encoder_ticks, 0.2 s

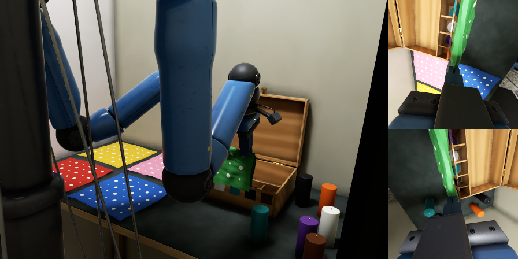R joints -1 -2 132 0 -113 -89, 436 -209 220, 29 0 -96, 96 0 29, 2. L joints -38 9 118 -11 -113 -58, 436 -8 219, 29 0 -96, -96 0 -29, 2. Torso joints 760. Base. Camera -409 -519 527, 84 48 -27, 51 -86 4
2035,2021,3550,2046,765,1035,2,1621,2147,3396,1922,759,1385,2,760,0,0,2048

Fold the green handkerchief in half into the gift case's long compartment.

2035,2023,3548,2046,765,1034,0,1620,2146,3397,1921,758,1385,0,760,0,0,2048
